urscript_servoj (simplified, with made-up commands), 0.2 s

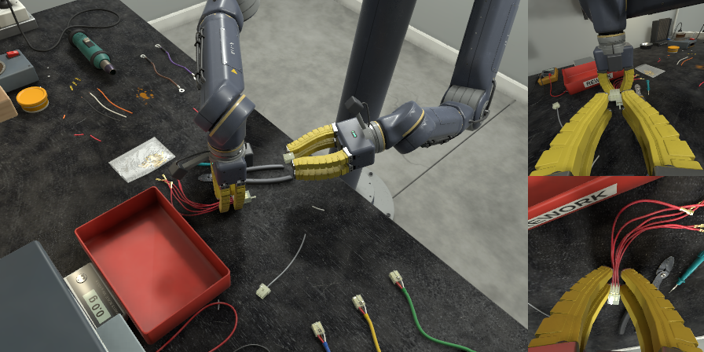R joints 73 11 -72 40 -144 105 46, 782 -154 8, 0 1 -100, -78 -63 0, 12. L joints 29 6 -23 93 -139 56 -49, 708 -49 98, 57 -79 -21, -81 -58 0, 16. Camera 1269 90 720, -62 -21 -76, -37 93 4
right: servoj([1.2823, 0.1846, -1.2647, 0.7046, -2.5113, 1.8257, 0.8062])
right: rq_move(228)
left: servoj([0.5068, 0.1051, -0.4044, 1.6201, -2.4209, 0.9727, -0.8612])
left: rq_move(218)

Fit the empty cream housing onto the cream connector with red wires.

right: servoj([1.3158, 0.1931, -1.2685, 0.7109, -2.4880, 1.8746, 0.7934])
right: rq_move(255)
left: servoj([0.5116, 0.0968, -0.4076, 1.6037, -2.4189, 0.9645, -0.8668])
left: rq_move(255)
